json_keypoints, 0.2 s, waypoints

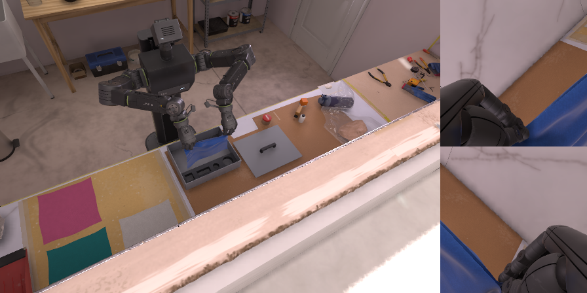R 591 -93 258, 0 3 -100, 100 6 0, 0, tips 11 36 103, 18 42 105, 2 43 106, -11 38 102, -23 40 91. L 590 84 256, 0 -3 -100, -100 4 0, 0, tips 13 -42 103, 18 -40 105, 3 -40 104, -11 -38 102, -24 -40 92. Base. Camera 1217 -342 1248, -47 31 -83, 45 89 7
{"right": {"points": [591.4, -96.7, 378.2, 581.3, -93.3, 258.2, 601.2, -92.1, 258.2], "thumb": [10.8, 36.3, 103.1], "index": [18.4, 41.5, 105.3], "middle": [2.1, 42.6, 105.8], "ring": [-11.0, 37.9, 102.4], "little": [-22.7, 39.9, 91.3]}, "left": {"points": [590.6, 87.6, 375.4, 580.0, 84.1, 255.5, 600.0, 83.3, 255.5], "thumb": [12.9, -41.6, 102.6], "index": [18.4, -39.7, 104.7], "middle": [3.1, -39.8, 104.1], "ring": [-10.6, -38.5, 102.4], "little": [-23.6, -39.7, 91.8]}, "base": [0.0, 0.0, 0.000]}

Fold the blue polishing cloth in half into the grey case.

{"right": {"points": [592.6, -97.7, 360.4, 582.6, -94.3, 240.5, 602.6, -93.1, 240.5], "thumb": [18.8, 71.6, 78.4], "index": [15.0, 19.2, 92.2], "middle": [4.1, 29.6, 97.7], "ring": [-10.9, 37.8, 102.3], "little": [-22.6, 39.8, 91.3]}, "left": {"points": [592.8, 87.4, 355.7, 582.4, 84.0, 235.8, 602.4, 83.2, 235.8], "thumb": [18.9, -74.4, 78.3], "index": [14.7, -18.1, 92.5], "middle": [4.5, -29.3, 98.4], "ring": [-10.6, -38.4, 102.4], "little": [-23.5, -39.7, 91.8]}, "base": [0.0, 0.2, 0.000]}
